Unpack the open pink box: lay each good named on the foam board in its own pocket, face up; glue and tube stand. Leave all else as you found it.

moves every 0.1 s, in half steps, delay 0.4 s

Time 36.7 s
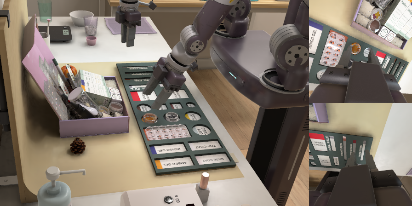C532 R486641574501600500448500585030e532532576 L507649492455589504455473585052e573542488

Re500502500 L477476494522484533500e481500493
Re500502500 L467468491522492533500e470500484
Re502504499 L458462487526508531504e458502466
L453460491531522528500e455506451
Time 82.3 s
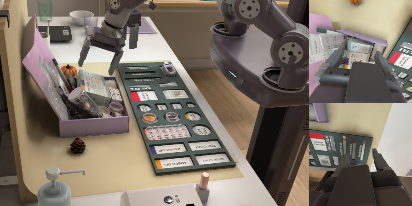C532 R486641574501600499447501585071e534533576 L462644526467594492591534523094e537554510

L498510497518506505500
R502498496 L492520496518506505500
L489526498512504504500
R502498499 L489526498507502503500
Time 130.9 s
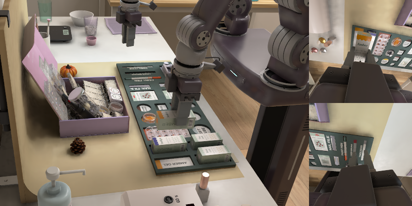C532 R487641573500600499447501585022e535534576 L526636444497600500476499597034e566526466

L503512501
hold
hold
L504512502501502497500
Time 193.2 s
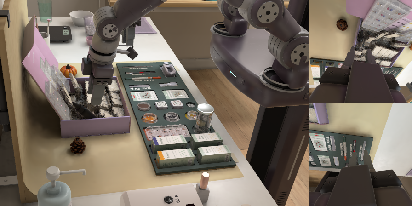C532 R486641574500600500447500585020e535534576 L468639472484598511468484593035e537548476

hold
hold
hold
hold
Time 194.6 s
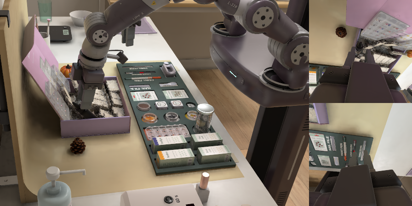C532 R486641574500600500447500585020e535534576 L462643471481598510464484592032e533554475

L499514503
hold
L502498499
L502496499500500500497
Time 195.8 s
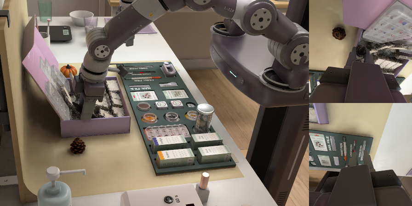C532 R486641574500600500447500585020e535534576 L461652471480598509464484592024e530559475

hold
L502478499
L502458499
L502450499
L504456502498504501500
L516470509491522508500
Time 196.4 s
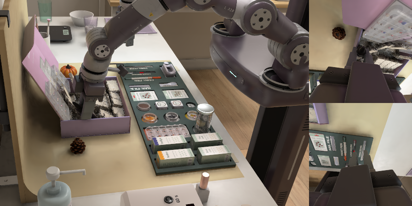C532 R486641574500600500447500585020e535534576 L462652471481598509464484592024e530558475

L532486515483544514500
L542492520475562519500
L546492525468570521500
L548492525465576523500
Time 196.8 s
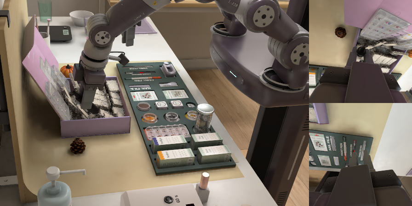C532 R486641574500600500447500585020e535534576 L462642471480597509467485593024e533554475

L549494527462578523500
L539494519471560517500
L526496514483538511500
L518498509488526508500
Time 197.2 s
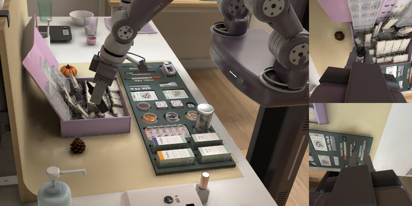C532 R486641574500600500447500585020e535534576 L470641476468595501512503599024e540543480

L516498509488524508500
L518498509487524506500
L518494509488524508500
L518496509488524508500
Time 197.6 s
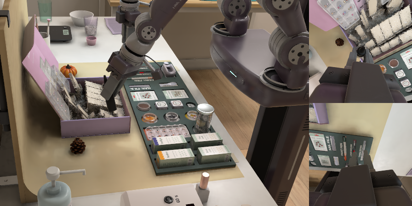C532 R486641574500600500447500585020e535534576 L477641480457590499548524585024e547537483

L518498509488526508500
L519498511486528507500
L521496513486528507500
L522498512484526508500
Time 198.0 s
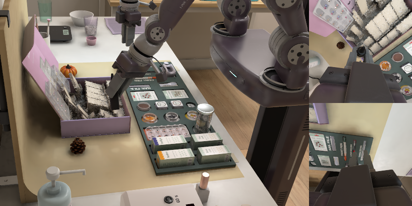C532 R486641574500600500447500585020e535534576 L480640482452587498560535572024e550535484

L522498512485526510500
L523498513487528509500
L536498524485538513500
L554498534482552517500
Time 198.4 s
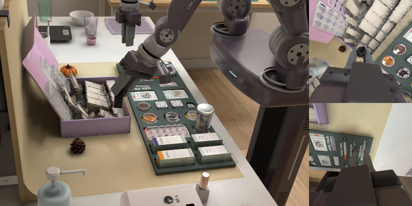C532 R486641574500600500447500585020e535534576 L484640484447585500571545555024e553534485

L567500542493550512500
L572502546513538501500
L573506547528528491500
L576508548532524483500
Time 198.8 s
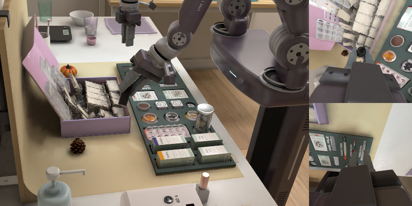C532 R486641574500600500447500585020e535534576 L490640489440580504577556530024e556532486

L577508547535524477500
L579510546533524471500
L578510544530526466500
L577510542526528463500
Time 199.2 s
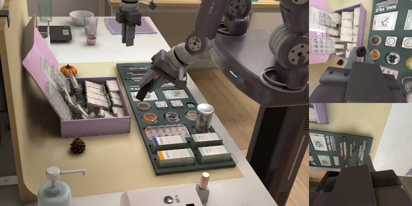C532 R486641574500600500447500585020e535534576 L505641498444578527582555514024e559531484

L574510539523532463500
L574512535519536463500
L571510530513540465500
L567510528508544468500
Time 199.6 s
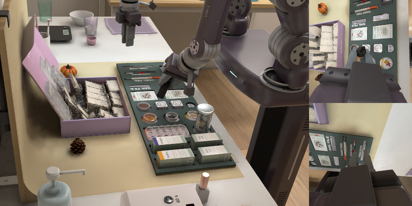C532 R486641574500600500447500585020e535534576 L521643508467579553594534507024e557531480

L560508525508548473500
L554508519512550478500
L536518510510534486500
L517530503
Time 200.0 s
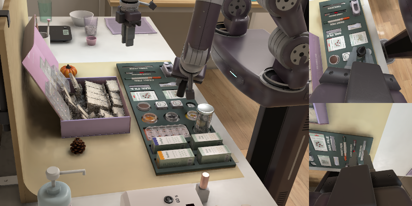C532 R486641574500600500447500585020e535534576 L535645516503575566598510484024e550534479

L506524501503502501500
L502510499
Le518504502
L500498500498500501500
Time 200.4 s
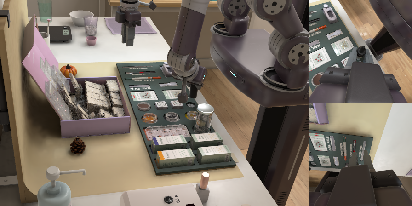C532 R486641574500600500447500585020e535534576 L544649519532569565590499457024e542541482

hold
hold
L499514498498500501500
L497528499498498504500
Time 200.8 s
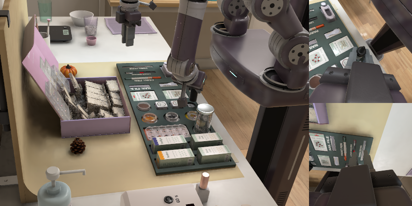C532 R486641574500600500447500585020e535534576 L545651519531569566590500457024e540544482

L497530499
L500524500500500500512
L502514499500500500500
hold
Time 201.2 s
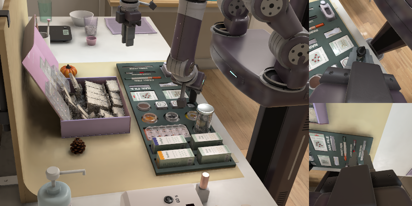C532 R486641574500600500447500585020e535534576 L544653519531570565590500456024e539545483

hold
hold
hold
L495482489
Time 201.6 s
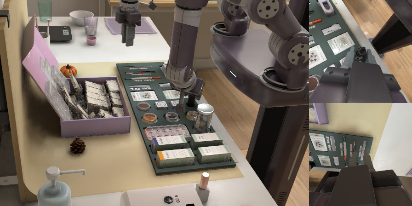C532 R486641574500600500447500585020e535534576 L544658519530570565590501457036e536550482

L490464478
L489458473
L486462468498496501500
L468470437491468508500
L453478404483436514500
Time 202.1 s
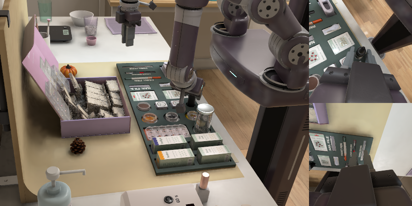C532 R486641574500600500447500585020e535534576 L544657519530570565590501457036e537548482

L452486400479418512500
L458488415482412505504
R501498502 L464492428483412499500
Re500498500 L466492431483414497500e553474500
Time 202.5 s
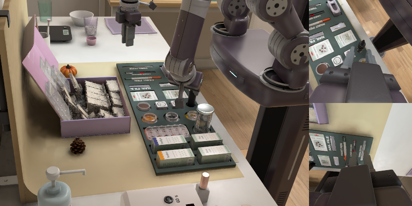C532 R486641574500600500447501585020e535534576 L539649510522572565594502466036e544541475

L470492434482416495500
L473492434482418495500
L477492436485422496500
L479494437487424494500
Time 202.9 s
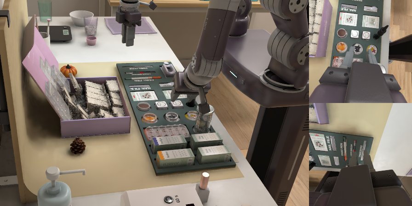C532 R486641574500600500447500585020e535534576 L530646491480581556596506526040e556533466

L482492440489424495500
L483492442492424496500
L487492444497424495500
L489492447498426494500
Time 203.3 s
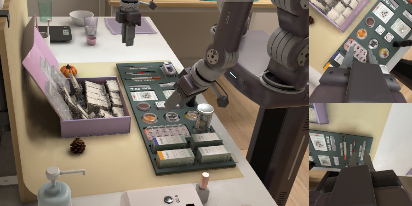C532 R486641574500600500447500585020e535534576 L524645479459586531571508570040e565528469

L489492452502436492500
L492494460506452487500
L494494463504478478500
L497496466502502470500
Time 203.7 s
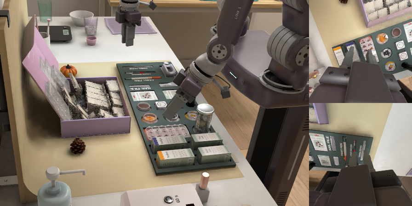C532 R486641574500600500447500585020e535534576 L520643465453588499518511598040e569527474

L499498467501514466500
L499496469502516467500
L499494477507516471500
L500494478508516473500
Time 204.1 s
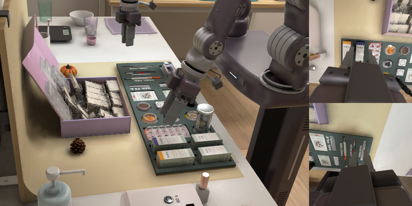C532 R486641574500600500447500585020e535534576 L518642457463592487485508599040e570528475

L499496481508514476500
L501496483508512480500
L501498490506508487500
hold
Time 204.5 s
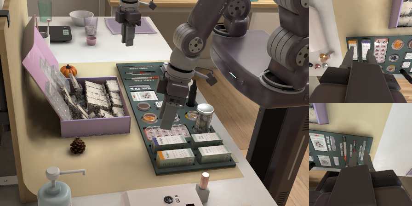C532 R486641574500600500447500585020e535534576 L517641450487599493498507600040e564529470

hold
hold
hold
hold
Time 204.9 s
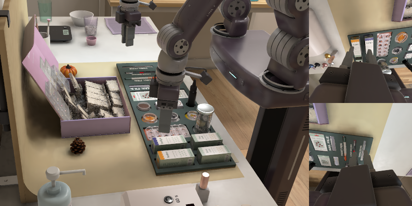C532 R486641574500600500447500585020e535534576 L517640446501600499507500600040e559532467

hold
hold
hold
hold
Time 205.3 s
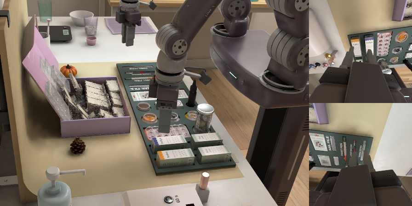C532 R486641574500600500447500585020e535534576 L517640447501600499507501600040e559532467

hold
hold
hold
hold
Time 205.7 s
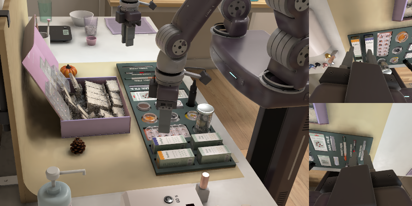C532 R486641574500600500447500585020e535534576 L517640447501600499507501600040e559532467

hold
hold
hold
hold
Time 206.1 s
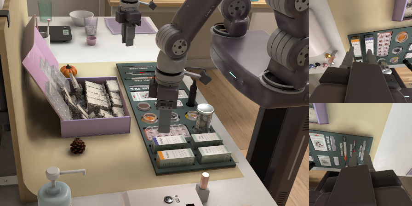C532 R486641574500600500447500585020e535534576 L517640447501600499507501600040e559532467

done
